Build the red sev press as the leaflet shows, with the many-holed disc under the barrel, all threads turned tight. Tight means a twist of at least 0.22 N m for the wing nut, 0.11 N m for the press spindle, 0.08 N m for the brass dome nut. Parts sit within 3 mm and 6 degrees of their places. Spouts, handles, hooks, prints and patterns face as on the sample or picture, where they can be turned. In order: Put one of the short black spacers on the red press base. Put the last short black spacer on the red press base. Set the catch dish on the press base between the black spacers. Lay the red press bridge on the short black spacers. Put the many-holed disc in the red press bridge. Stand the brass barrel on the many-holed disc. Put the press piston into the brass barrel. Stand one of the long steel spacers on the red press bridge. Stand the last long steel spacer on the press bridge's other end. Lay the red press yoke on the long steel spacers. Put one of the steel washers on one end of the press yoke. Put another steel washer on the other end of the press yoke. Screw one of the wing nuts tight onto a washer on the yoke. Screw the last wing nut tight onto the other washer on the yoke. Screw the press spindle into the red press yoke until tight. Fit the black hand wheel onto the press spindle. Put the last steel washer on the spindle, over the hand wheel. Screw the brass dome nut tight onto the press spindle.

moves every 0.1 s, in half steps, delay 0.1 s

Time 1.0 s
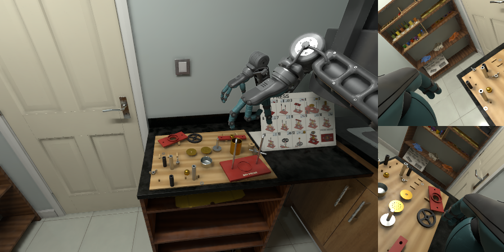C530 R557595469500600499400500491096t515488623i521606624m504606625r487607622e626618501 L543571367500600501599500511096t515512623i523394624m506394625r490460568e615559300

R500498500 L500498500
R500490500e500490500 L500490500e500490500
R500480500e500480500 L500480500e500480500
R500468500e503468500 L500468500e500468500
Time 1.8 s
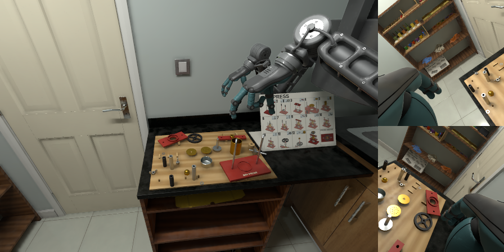C530 R557584469500600499400500491096t515488623i521606624m504606625r487607622e624607501 L543559367500600501599500511096t515512623i523394624m506394625r490460566e615548300

R499452501e494452508 L500452500e499454501
R501458499e497454511 L500458500e500456500
R500458500e503458495 L500458500e500456500
R500456500e505458490 L500458500e500456500
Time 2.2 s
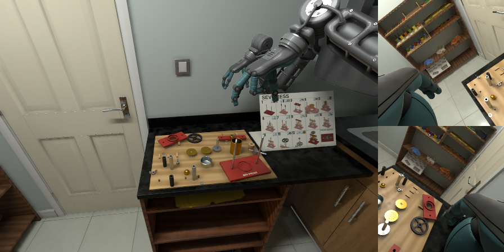C530 R557574469500600500400500490096t515488623i521606624m504606625r487607622e623598502 L543550367500600501599500511096t515512623i523394624m506394625r490460566e615539300

R500456497e500454500 L500454497e500454500
R500456500e501456499 L500456500e500454500
R499456501e501456501 L499456501e500456500
R501456499e498452510 L501454499e500454500
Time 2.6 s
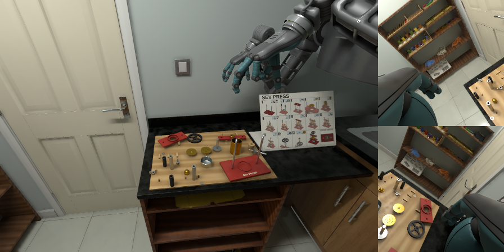C530 R557565468500600499400500491096t515488623i521606624m504606625r487607622e624589501 L543541367500600501599500511096t515512623i523394624m506394625r490460566e615530300

R500456503e502456496 L500456500e500454500
R499456501e500456497 L500456500e500456500
R500456497e497454505 L500456500e500456500
R500454500e496452514 L499454501e500456500
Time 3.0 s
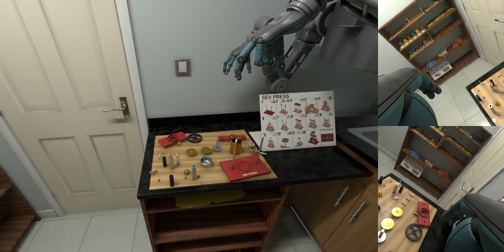C530 R556556468500600499400500490096t515488623i521606624m504606625r487607622e623580502 L543531367500600501599500511096t515512623i523394624m506394625r490460566e615521300

R501456501e503458495 L499456501e500456500
R501458499e507460483 L501458499e501456499
R500458500e505460488 L501458499e501456499
R499456501e497454508 L500456500e500456500
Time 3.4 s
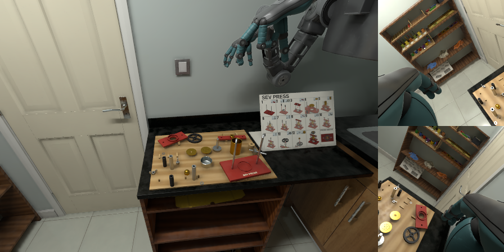C530 R557547469500600499400500490096t515488623i521606624m504606625r487607622e624571501 L543523367500600501599500511096t515512623i523394624m506394625r490460566e615512300

R500456500e498454507 L499456501e499458501
R500456500e500456497 L500456500e500456500
R501460499e506460492 L501460499e501458499
R500468500e513462499 L500468500e504460499
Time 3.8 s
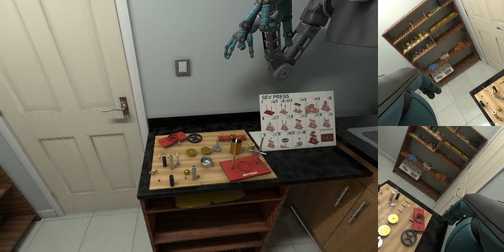C530 R557538469500600499400500490096t515488623i521606624m504606625r487607622e624562501 L543514367500600501599500511096t515512623i523394624m506394625r490460566e615503300

R500478500e513470502 L499478501e504470499
R500488500e507484502
R500496500
hold
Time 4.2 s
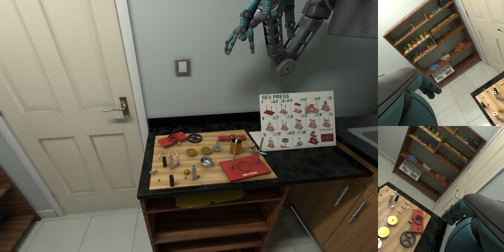C530 R557536469500600499400500490096t515488623i521606624m504606625r487607622e626558501 L543511367500600501599500511096t515512623i523394624m506394625r490460566e615499300

hold
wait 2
B503500501
B511500505
L500498500 B523500509
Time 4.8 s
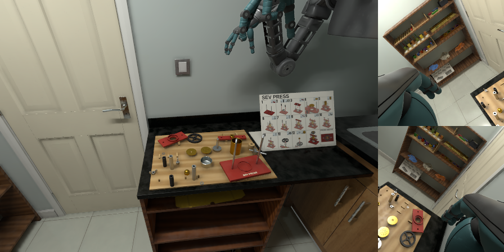C530 R556536468500600499400500490096t515488623i521606624m504606625r487607622e624558501 L542511367500600501599500511096t515512623i523394624m506394625r490460566e614499299

B535500513
B545499517
B553499521
B560498524
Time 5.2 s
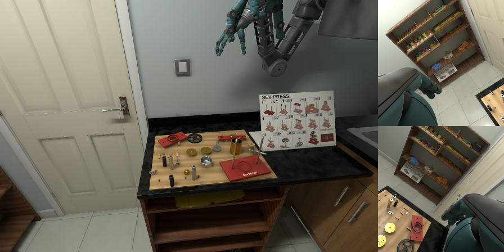C530 R540536463500600499401500486096t515488623i521606624m504606625r487607622e604558497 L530511360500600501599500515096t515512623i523394624m506394625r490460566e604499295

B565497526
B569495527
B572494528
B572492529
